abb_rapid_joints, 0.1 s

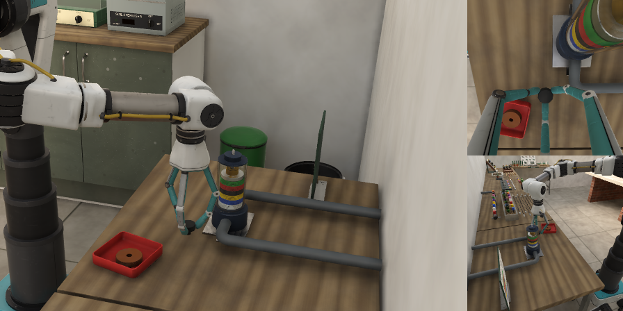R joints 81 48 -91 90 -97 81 -111, 542 -210 55, 0 0 -100, 89 -45 0, 28, tips 0 -19 199, 18 10 199, -19 11 200. Torso joints 388. Base. Camera 918 -1272 739, -23 88 -41, 96 28 5
MoveAbsJ [81.2,47.9,-91.5,89.7,-97.0,81.4,-111.0], vmax, fine, tool0;
g_MoveTo 27.9;
Set_thumb [0.0,-19.0,199.1];
Set_index [17.5,10.5,199.3];
Set_middle [-18.6,11.0,199.6];
Set_torso [387.9];
Set_base [0.0,0.0,0.0];

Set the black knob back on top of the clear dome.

MoveAbsJ [86.0,48.5,-89.1,91.4,-93.8,87.3,-111.4], vmax, fine, tool0;
g_MoveTo 13.0;
Set_thumb [0.0,-6.9,195.9];
Set_index [1.8,1.5,194.1];
Set_middle [-1.4,0.4,193.6];
Set_base [0.2,-0.2,0.0];
